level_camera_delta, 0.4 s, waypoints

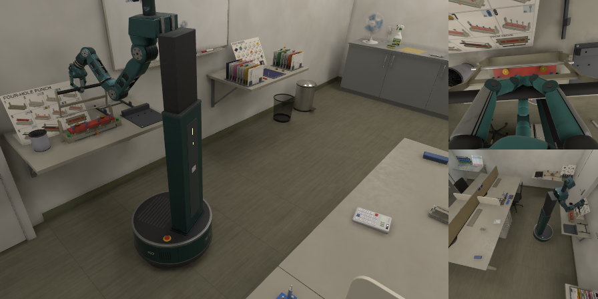R -844 694 1805, -10 99 10, 98 8 20, 0, tips 0 -7 151, 4 3 152, -6 3 152. Base. Camera 950, 1 52 86, 100 -2 0

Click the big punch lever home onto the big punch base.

R500513506500498500536t500521487i465481465m532482471 B500500500
